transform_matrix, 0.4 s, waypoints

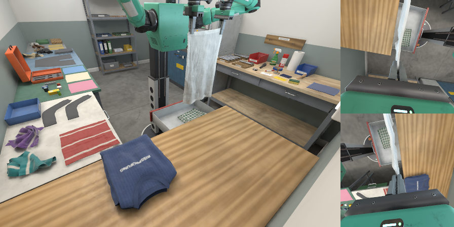R 420 -117 1438, 0 0 -100, 100 0 0, 3. L 418 138 1421, -1 0 -100, -100 0 1, 3. Base. Camera 1130 -772 1555, -66 49 -58, 58 81 3
right matrix: 0.003 1.000 -0.001 0.420 1.000 -0.003 -0.003 -0.117 -0.003 -0.001 -1.000 1.438; gripper: 0.003
left matrix: -0.003 -1.000 -0.009 0.418 -1.000 0.003 -0.001 0.138 0.001 0.009 -1.000 1.421; gripper: 0.003
base: 0.000 0.000 0.000

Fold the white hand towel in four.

right matrix: 0.002 1.000 -0.001 0.420 1.000 -0.002 -0.005 -0.118 -0.005 -0.001 -1.000 1.438; gripper: 0.001
left matrix: -0.003 -1.000 -0.008 0.418 -1.000 0.003 0.000 0.138 0.000 0.008 -1.000 1.421; gripper: 0.001
